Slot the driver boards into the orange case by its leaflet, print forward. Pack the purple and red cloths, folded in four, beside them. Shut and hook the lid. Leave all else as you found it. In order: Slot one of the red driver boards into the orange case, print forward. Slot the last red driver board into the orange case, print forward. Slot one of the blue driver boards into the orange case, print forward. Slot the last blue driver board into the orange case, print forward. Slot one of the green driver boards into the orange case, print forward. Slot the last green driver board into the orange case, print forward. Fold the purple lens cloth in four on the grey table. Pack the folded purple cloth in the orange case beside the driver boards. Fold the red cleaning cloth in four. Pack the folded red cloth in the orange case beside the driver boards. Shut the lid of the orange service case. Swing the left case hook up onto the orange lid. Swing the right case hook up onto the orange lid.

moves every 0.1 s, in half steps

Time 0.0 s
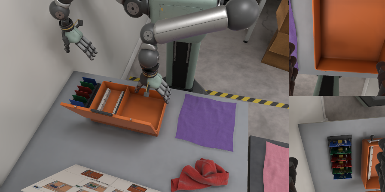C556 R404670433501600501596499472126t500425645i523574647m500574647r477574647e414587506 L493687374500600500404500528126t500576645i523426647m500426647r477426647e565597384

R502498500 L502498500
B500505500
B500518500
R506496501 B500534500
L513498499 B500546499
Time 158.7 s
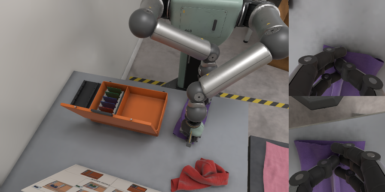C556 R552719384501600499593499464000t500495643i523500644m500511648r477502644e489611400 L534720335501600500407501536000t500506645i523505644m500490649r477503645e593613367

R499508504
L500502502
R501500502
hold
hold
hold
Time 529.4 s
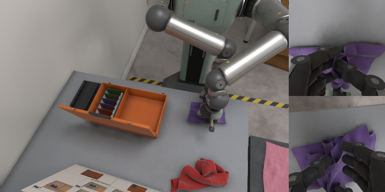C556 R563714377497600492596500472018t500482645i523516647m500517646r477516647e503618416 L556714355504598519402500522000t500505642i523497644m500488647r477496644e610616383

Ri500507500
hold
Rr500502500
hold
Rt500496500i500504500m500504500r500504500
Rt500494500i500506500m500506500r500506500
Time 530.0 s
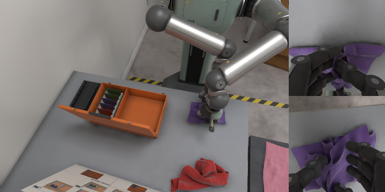C556 R563714377497600492596500472031t500475645i523524647m500524647r477523647e503618416 L556714355504598519402500522000t500505642i523497644m500488647r477496644e610616383

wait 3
Rr500501500
hold
hold
R499496504t500498500i500502500m500502500r500502500 L500496502
R499496504498500500500t500494500i500506500m500506500r500506500
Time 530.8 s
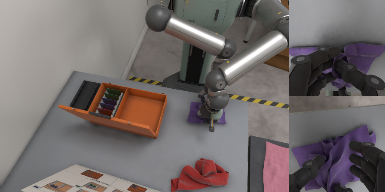C556 R563714377497600491596500472041t500470645i523529647m500529647r477529647e503618416 L556714355504598519402500522000t500505642i523497644m500488647r477496644e610616383

R499494506t500492500i500508500m500508500r500508500 L499492504
R500492508496500501500e499488504 L499490504498500501500
R500488508493500503500 L500488502
R500488510493500503500 L500486502498500501500
R500488510493500503500 L500484502498500500500
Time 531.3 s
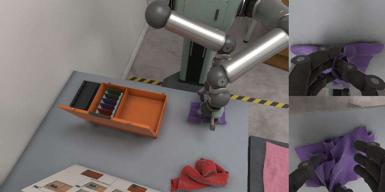C556 R563712379496599487596500472055t500463645i523536647m500536647r477536647e503615417 L556711355503598517402500522000t500505642i523497644m500488647r477496644e612615384

R500490510493500503500 L498484501498500500500
R499490512493500503500 L498484501496500499500
R500492510494500501500 L500484502
R502492511494498501500 L500484502498500501500
R502492511493498503500 L500484502498500501500
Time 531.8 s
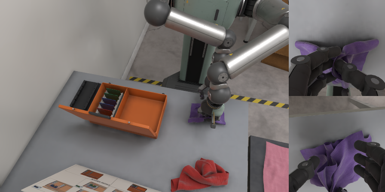C556 R563709381495598480596500473055t500463645i523536647m500536647r477536647e502613418 L556707355503599515402500522000t500505642i523497644m500488647r477496644e612612384

R500492510491498502500 L500484502
R502494511493498503500 L500484502498500500500
R500494510493500503500 L498484501498500501500
R502494511494500501500 L500484502498500501500
R502492511494498501500 L500484502498500500500
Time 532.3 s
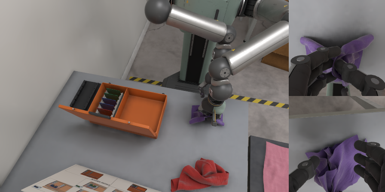C556 R563708383493596474596500473055t500463645i523536647m500536647r477536647e503611419 L556703355503599513402500522000t500505642i523497644m500488647r477496644e614610385

R500494510493498503500 L500484502496500499500
R500496510491498502500e507486506 L500484502
R502496511493498503500e511484507 L500484502498500501500
R502496509496500501500e513482507 L500486502
R501498506496500501500e508482508 L500490502498500500500
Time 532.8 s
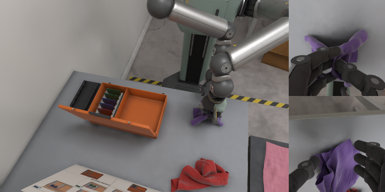C556 R563707385492595468597500475055t500463645i523536647m500536647r477536647e505607421 L556700354502599511402500522000t500505642i523497644m500488647r477496644e615608386

R499498506 L500492502
R499498504498500500500
R499498504498500500500
hold
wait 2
L500496502
